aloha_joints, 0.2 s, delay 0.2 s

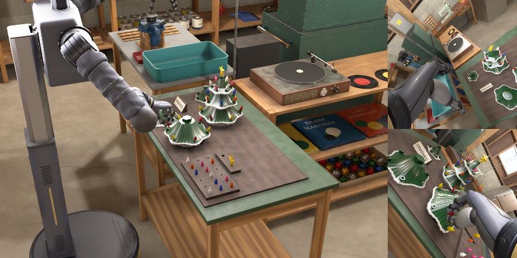R joints 38 39 -91 119 -13 -75 69, 418 -94 914, 27 -17 -95, 90 38 19, 4, tips 15 37 125, 24 55 125, 6 57 125, -10 43 56, -22 41 51. L joints 83 54 -52 115 68 -100 51, 520 241 1308, 0 0 -100, -100 0 0, 96, tips 15 12 123, 21 -106 124, 4 -106 125, -13 -107 122, -28 -104 102. Torso joints 854. Base. Camera -143 -1928 2037, 30 80 -52, 94 -35 -1
[1.446, 0.937, -0.903, 2.007, 1.183, -1.750, 0.886, 1.00, 0.015, 0.012, 0.123, 0.021, -0.106, 0.124, 0.004, -0.106, 0.125, -0.013, -0.107, 0.122, -0.028, -0.104, 0.102, 0.662, 0.683, -1.585, 2.085, -0.223, -1.312, 1.201, 0.04, 0.015, 0.037, 0.125, 0.024, 0.055, 0.125, 0.006, 0.057, 0.125, -0.010, 0.043, 0.056, -0.022, 0.041, 0.051, 0.854, 0.000, 0.000, 0.000]

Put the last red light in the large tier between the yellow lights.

[1.446, 0.936, -0.904, 2.007, 1.182, -1.750, 0.887, 1.00, 0.015, 0.012, 0.123, 0.021, -0.106, 0.124, 0.004, -0.106, 0.125, -0.013, -0.107, 0.122, -0.028, -0.104, 0.102, 0.648, 0.558, -1.626, 1.979, -0.288, -1.288, 1.179, 0.00, 0.016, 0.045, 0.121, 0.023, 0.052, 0.124, 0.006, 0.053, 0.124, -0.010, 0.043, 0.057, -0.021, 0.041, 0.052, 0.854, 0.000, 0.000, 0.000]
